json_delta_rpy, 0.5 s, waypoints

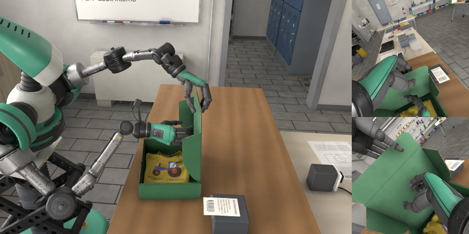R 647 16 1025, 67 72 -18, 74 -68 0, 46, tips 14 17 124, 21 78 125, 4 77 125, -13 78 122, -27 80 109. L 694 -59 1139, 11 -38 -92, -99 -5 -10, 13, tips 16 -33 124, 21 -61 125, 4 -60 125, -12 -60 122, -28 -59 109. Base. Camera 697 -926 1597, -8 87 -49, 100 9 1

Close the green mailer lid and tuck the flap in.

{"right": {"position": {"x": 7.0, "y": 0.3, "z": -0.5}, "rotation": {"roll": 0.0, "pitch": 0.0, "yaw": -0.1}, "grip": 0.48, "thumb": {"thumb_x": 0.1, "thumb_y": -0.1, "thumb_z": 0.0}, "index": {"index_x": -0.1, "index_y": 0.3, "index_z": 0.1}, "middle": {"middle_x": 0.0, "middle_y": 0.2, "middle_z": 0.0}, "ring": {"ring_x": 0.0, "ring_y": 0.1, "ring_z": 0.0}, "little": {"little_x": 0.0, "little_y": 0.1, "little_z": 0.0}}, "left": {"position": {"x": -5.0, "y": 18.9, "z": 38.5}, "grip": 0.30, "thumb": {"thumb_x": -0.1, "thumb_y": 7.5, "thumb_z": -0.1}, "index": {"index_x": 0.0, "index_y": -6.8, "index_z": -0.1}, "middle": {"middle_x": 0.0, "middle_y": -8.0, "middle_z": -0.2}, "ring": {"ring_x": 0.0, "ring_y": -8.9, "ring_z": 0.0}, "little": {"little_x": 0.0, "little_y": -12.8, "little_z": 0.0}}, "base": {"forward": -0.1, "left": 0.0, "turn_left": 0.0}}
